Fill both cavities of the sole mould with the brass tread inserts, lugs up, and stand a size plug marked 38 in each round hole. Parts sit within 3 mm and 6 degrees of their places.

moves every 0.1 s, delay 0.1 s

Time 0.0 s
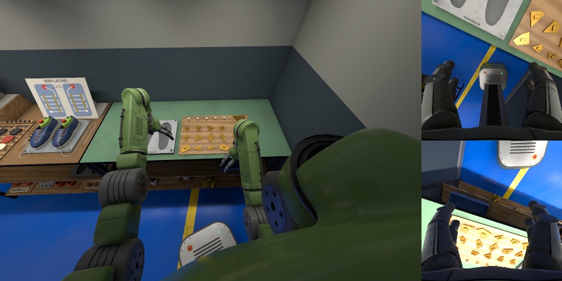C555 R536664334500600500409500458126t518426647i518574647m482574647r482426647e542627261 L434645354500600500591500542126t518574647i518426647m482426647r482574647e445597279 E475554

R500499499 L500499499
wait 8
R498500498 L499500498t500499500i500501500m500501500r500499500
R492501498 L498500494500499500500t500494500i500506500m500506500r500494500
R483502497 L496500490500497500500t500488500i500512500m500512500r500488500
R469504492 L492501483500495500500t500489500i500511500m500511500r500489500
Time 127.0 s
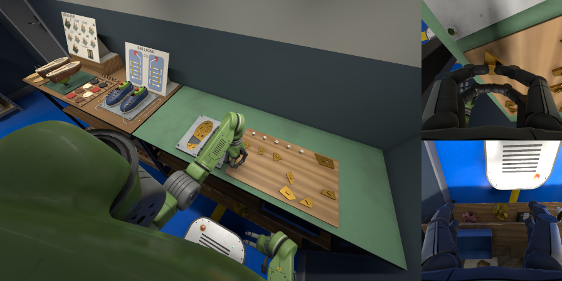C555 R562712244500600500411500545126t518426647i518574647m482574647r482426647e534632175 L533663331517596478579500562007t518511630i518488630m482495629r482505629e479617283 E527554

L449499535500521501500
L449499535501521501500
L448500535501520501500
L449500535501520502500
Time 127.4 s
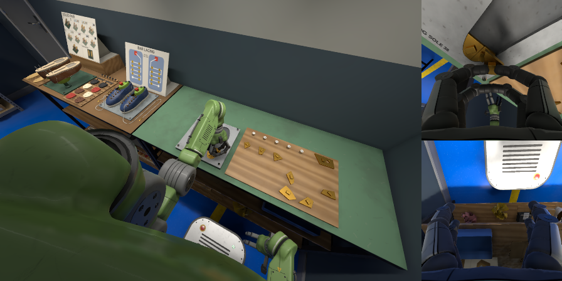C555 R562712244500600500411500545126t518426647i518574647m482574647r482426647e534632175 L510663346510596473594500535007t518511630i518488630m482495629r482505629e476609291 E527554

L450499534501520502500
L453498532501519501500
L459500528501516501500e493493522
Re500501500 L469504521501512501500e495503517
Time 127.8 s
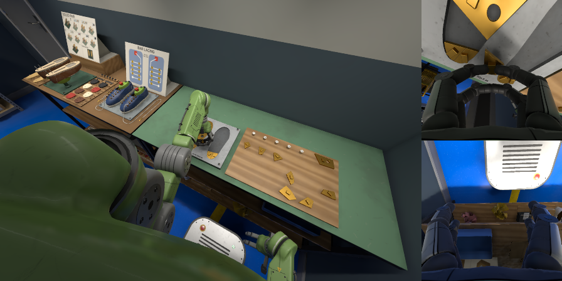C555 R563711244500600500411500545126t518426647i518574647m482574647r482426647e534632175 L489663360501596472600501507007t518511630i518488630m482495629r482505629e473602301 E527554

L479508513501508501500e496506511
Re500499500 L489509507501505501500e498506505
L496510501
L500505500
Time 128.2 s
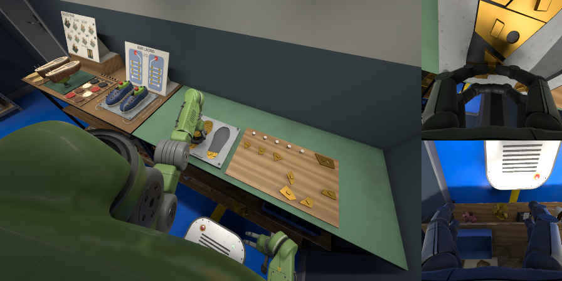C555 R563711244500600500411500545126t518426647i518574647m482574647r482426647e535631174 L482666365498596472600502497007t518511630i518488630m482495629r482505629e471603307 E527554

hold
hold
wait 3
L500498498
hold
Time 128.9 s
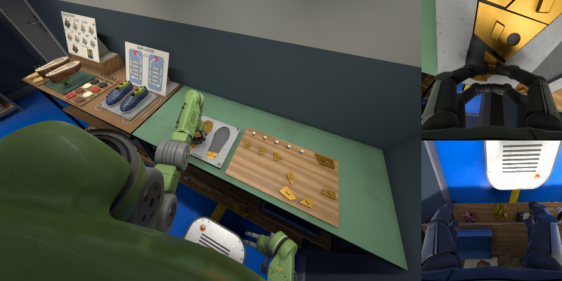C555 R563711244500600500411500545126t518426647i518574647m482574647r482426647e534631175 L482668366497596473600502497007t518511630i518488630m482495629r482505629e471604307 E527554

hold
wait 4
L500502499
L500504500501500499500
L500505500
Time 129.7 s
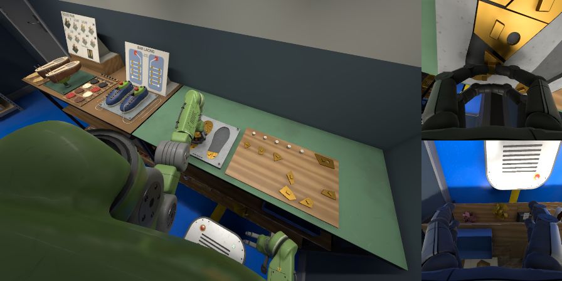C555 R563711244500600500411500545126t518426647i518574647m482574647r482426647e534631175 L482667366497596473600502497007t518511630i518488630m482495629r482505629e471604307 E527554

L500506499
L502505498
L503503498
L502502498
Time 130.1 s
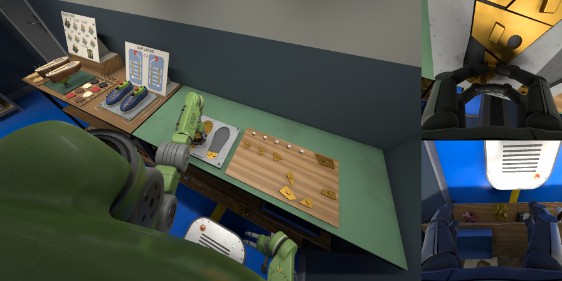C555 R563711244500600500411500545126t518426647i518574647m482574647r482426647e535631175 L482671366498596473600501497007t518511630i518488630m482495629r482505629e471606306 E527554

L501501499
L500500499
hold
hold
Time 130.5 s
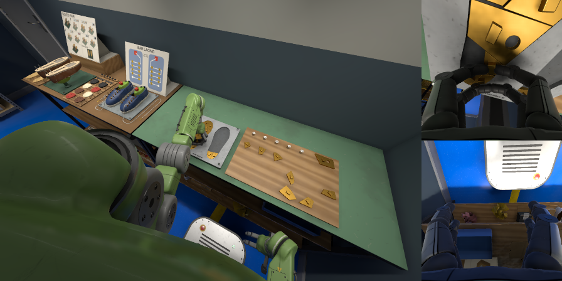C555 R563711244500600500411500545126t518426647i518574647m482574647r482426647e534631175 L483672365498596473600501497007t518511630i518488630m482495629r482505629e471607306 E527554

Lt500492495i500513492m500511493r500489493
Lt500497499i500505498m500504498r500496498
Lt500501500i500499500m500499500r500501500
Lt500501500
L500500499t500502500i500498500m500498500r500501500
Lt500502500i500498500m500498500r500502500
